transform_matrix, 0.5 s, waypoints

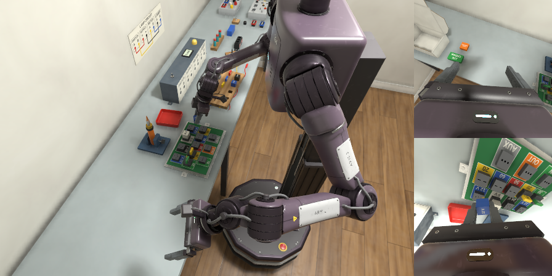R 400 -171 105, 30 6 -95, -19 98 0, 27. L 397 455 322, 75 2 -66, 4 -100 1, 110. Base. Camera 269 721 1051, 6 -63 -77, -100 -6 -3
right matrix: -0.935 -0.192 0.297 0.400 -0.183 0.981 0.059 -0.171 -0.303 0.001 -0.953 0.105; gripper: 0.027
left matrix: 0.663 0.036 0.748 0.397 0.029 -0.999 0.023 0.455 0.748 0.006 -0.664 0.322; gripper: 0.110
base: 0.000 0.000 0.000

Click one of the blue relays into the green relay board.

right matrix: -0.675 -0.707 0.211 0.439 -0.672 0.708 0.219 -0.090 -0.304 0.006 -0.953 0.105; gripper: 0.016
left matrix: 0.662 0.036 0.749 0.397 0.028 -0.999 0.023 0.455 0.749 0.006 -0.663 0.322
